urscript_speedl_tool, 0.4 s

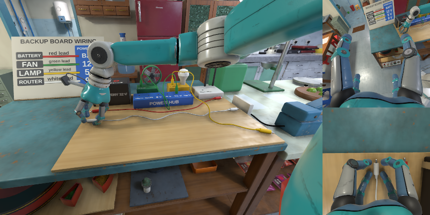R -234 243 382, -38 92 -5, 54 27 80, 31, tips 0 -22 123, 23 0 123, 0 22 123, -22 0 123. L -448 -159 -156, -15 50 85, 82 -42 39, 126, tips 0 73 123, 73 0 123, 0 -73 123, -73 0 123. Base. Head -44 28. Camera 270, 0 47 88, 100 0 0

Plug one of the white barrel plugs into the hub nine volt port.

speedl(in_tool([-0.001, -0.001, 0.001, 0.00, 0.00, 0.00]), a=5) # right
rq_move(251) # right
set_thumb([0.000, 0.025, -0.014]) # right
set_index([-0.038, 0.000, -0.021]) # right
set_middle([0.000, -0.038, -0.021]) # right
set_ring([0.038, 0.000, -0.021]) # right
speedl(in_tool([0.000, 0.000, 0.000, 0.00, 0.00, 0.00]), a=5) # left
rq_move(0) # left
set_thumb([0.000, 0.000, 0.000]) # left
set_index([0.000, 0.000, 0.000]) # left
set_middle([0.000, 0.000, 0.000]) # left
set_ring([0.000, 0.000, 0.000]) # left
set_base([0.000, 0.000, 0.000])
set_head([0.00, 0.00])
